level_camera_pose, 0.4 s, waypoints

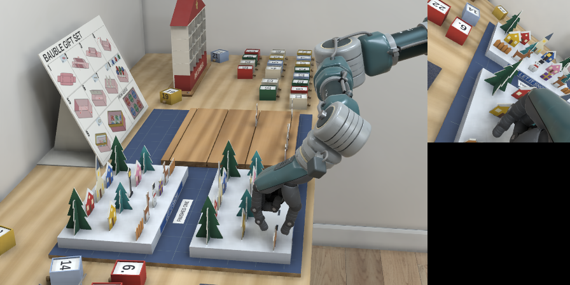R 93 590 1002, -2 100 1, -94 -3 35, 12, tips 15 26 124, 16 64 125, 7 43 70, -10 41 61, -22 40 55. Base. Camera 654, -1 39 92, 100 2 0
R523648501498600501406497535012t500500500i500500500m500500500r500500500l500500500 B500500500

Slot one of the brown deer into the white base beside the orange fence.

R523637514497600502406496535010t500503500i500500499m500500504r500500502l501500503
